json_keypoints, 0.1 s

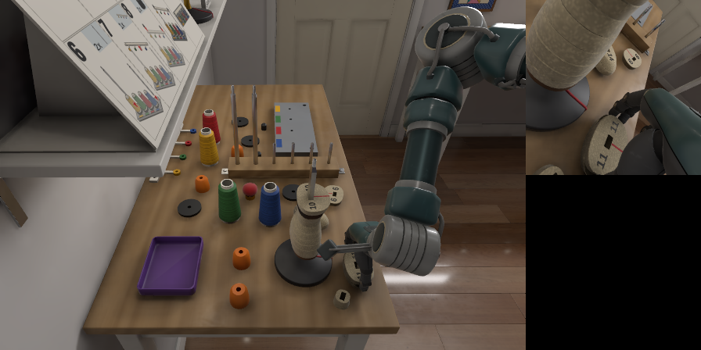R 357 -290 26, -6 -2 -100, 19 -98 1, 75, tips 16 1 124, 24 91 125, 6 91 125, -10 41 60, -22 40 54. Base. Camera 475 139 591, 13 -76 -63, -99 -16 -1
{"arm": {"points": [363.7, -287.4, 146.0, 347.6, -243.5, 25.7, 365.8, -337.2, 26.9], "thumb": [15.7, 0.7, 124.1], "index": [24.3, 91.4, 125.4], "middle": [6.4, 90.8, 125.3], "ring": [-10.1, 41.1, 59.7], "little": [-21.7, 40.2, 54.2]}, "base": [0.0, 0.0, 0.000]}

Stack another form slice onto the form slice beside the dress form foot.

{"arm": {"points": [363.8, -287.3, 146.0, 346.9, -239.5, 25.6, 366.6, -341.1, 27.0], "thumb": [15.8, -4.3, 124.1], "index": [24.3, 97.4, 125.3], "middle": [6.4, 96.8, 125.3], "ring": [-10.1, 41.1, 60.7], "little": [-21.7, 40.2, 55.2]}, "base": [-0.1, -0.1, 0.000]}
